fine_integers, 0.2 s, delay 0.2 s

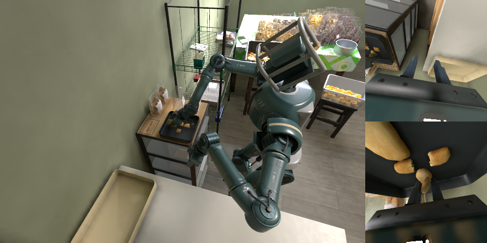R 597 -12 914, 63 -8 -77, 14 99 1, 24. L 393 304 1048, 41 -4 -91, 9 100 0, 42. Base. Camera 237 780 1874, 23 -63 -74, -96 -26 -8
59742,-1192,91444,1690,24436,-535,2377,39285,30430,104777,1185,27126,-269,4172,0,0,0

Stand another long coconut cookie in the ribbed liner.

59579,-1204,91454,1701,24423,-533,3820,39301,30405,104786,1187,27129,-259,4172,-1,-1,-1
